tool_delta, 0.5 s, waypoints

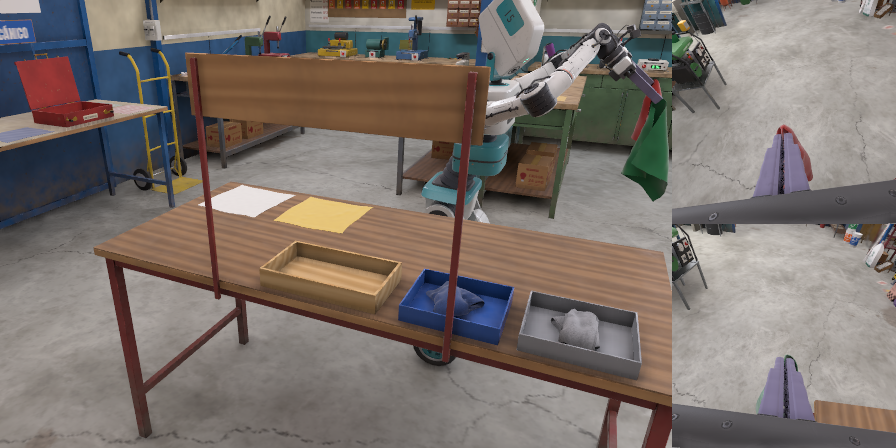R 1008 285 1684, 69 65 -33, -43 0 -90, 3. L 1181 285 2045, 69 65 -33, -43 0 -90, 3. Base. Camera 1523, 0 39 92, 100 0 0

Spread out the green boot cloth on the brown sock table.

R500500499500500500502 L500499500499500501502 B536500500
